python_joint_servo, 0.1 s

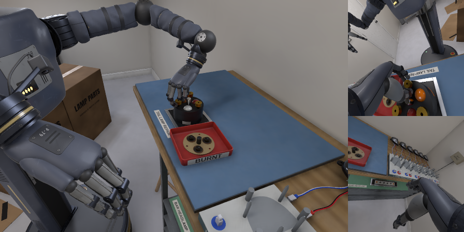R joints 68 70 -44 136 70 -95 58, 430 -262 208, 0 0 -100, 100 0 0, 96, tips 15 -12 123, 21 106 124, 4 106 125, -13 107 122, -28 104 102. L joints 100 43 -109 82 136 -82 -96, 503 196 104, 0 0 -100, 60 80 1, 27, tips 15 -26 124, 24 -67 125, 7 -68 125, -10 -41 63, -21 -39 58. Torso joints 693. Base. Camera 595 -431 497, -14 79 -59, 98 18 1
right.servo_j([1.187, 1.214, -0.767, 2.378, 1.221, -1.659, 1.012])
right.gripper.move(0.096)
right.move_thumb(0.015, -0.012, 0.123)
right.move_index(0.021, 0.106, 0.124)
right.move_middle(0.004, 0.106, 0.125)
right.move_ring(-0.013, 0.107, 0.122)
right.move_little(-0.028, 0.104, 0.102)
left.servo_j([1.753, 0.753, -1.899, 1.432, 2.381, -1.430, -1.684])
left.gripper.move(0.027)
left.move_thumb(0.015, -0.026, 0.124)
left.move_index(0.024, -0.067, 0.125)
left.move_middle(0.007, -0.068, 0.125)
left.move_ring(-0.010, -0.041, 0.063)
left.move_little(-0.021, -0.039, 0.058)
torso.move(0.693)
base.move(0.000, 0.000, 0.000)

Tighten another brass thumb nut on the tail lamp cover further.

right.servo_j([1.188, 1.214, -0.767, 2.377, 1.222, -1.658, 1.010])
left.servo_j([1.770, 0.841, -1.908, 1.528, 2.374, -1.265, -1.472])
left.move_index(0.024, -0.068, 0.125)
left.move_ring(-0.010, -0.041, 0.064)
left.move_little(-0.022, -0.039, 0.059)
